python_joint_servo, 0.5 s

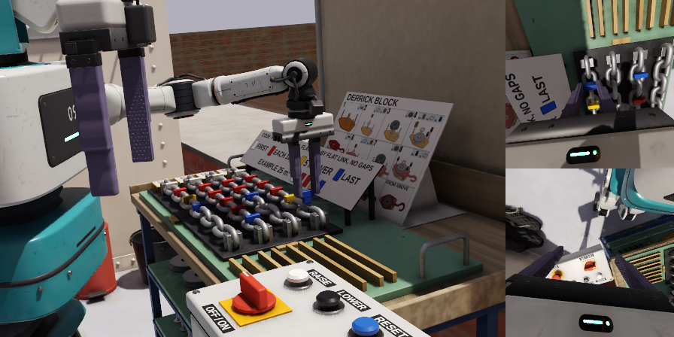R joints 144 57 -100 120 -47 106 -114, 289 -235 329, 0 0 -100, 0 100 0, 128. L joints 76 63 -67 87 -97 99 -40, 484 417 102, 0 0 -100, -88 -47 0, 33. Torso joints 370. Base. Camera 470 -797 454, -8 97 -24, 99 7 -8
right.servo_j([2.508, 0.995, -1.741, 2.089, -0.812, 1.849, -1.981])
right.gripper.move(0.128)
left.servo_j([1.322, 1.108, -1.177, 1.526, -1.691, 1.735, -0.693])
left.gripper.move(0.033)
torso.move(0.370)
base.move(0.000, 0.000, 0.000)

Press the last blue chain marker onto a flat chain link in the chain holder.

right.servo_j([2.503, 0.986, -1.743, 2.082, -0.815, 1.846, -1.982])
left.servo_j([1.242, 1.103, -1.202, 1.512, -1.720, 1.636, -0.702])
left.gripper.move(0.000)
